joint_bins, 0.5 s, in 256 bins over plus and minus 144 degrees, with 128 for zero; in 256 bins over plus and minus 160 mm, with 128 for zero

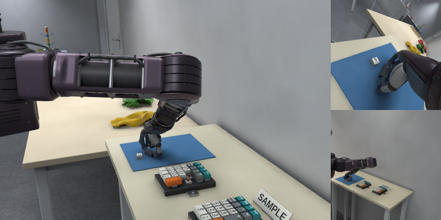R joints 88 35 -115 100 112 -34 -48, 432 -16 1, 1 0 -100, -10 100 0, 20, tips 13 16 91, 14 61 91, 5 36 60, -8 33 53, -18 33 48. Torso joints 671. Base. Camera -20 -859 428, 50 82 -29, 85 -53 -4

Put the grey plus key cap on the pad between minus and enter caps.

135 131 126 133 128 129 135 15 129 130 127 128 125 128 128 128 125 128 128 126 128 128 126 126 128 128 128
